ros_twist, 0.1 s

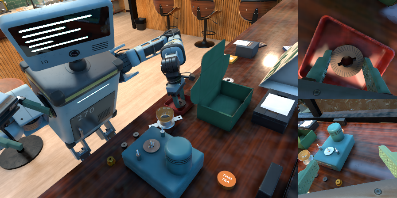R 344 -283 322, 77 48 -42, 51 -86 -7, 110. L 391 315 28, 19 4 -98, 20 -98 0, 56. Base. Camera 846 -325 650, -58 55 -60, 74 66 -12

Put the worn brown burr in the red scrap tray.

right_twist: {linear: {x: 0.000, y: 0.000, z: 0.000}, angular: {x: 0.00, y: 0.00, z: 0.00}}
right_gripper: {position: 0.110}
left_twist: {linear: {x: 0.002, y: 0.004, z: -0.042}, angular: {x: 0.00, y: 0.00, z: 0.00}}
left_gripper: {position: 0.044}
cmd_vel: {linear: {x: 0.000, y: 0.000}, angular: {z: 0.00}}
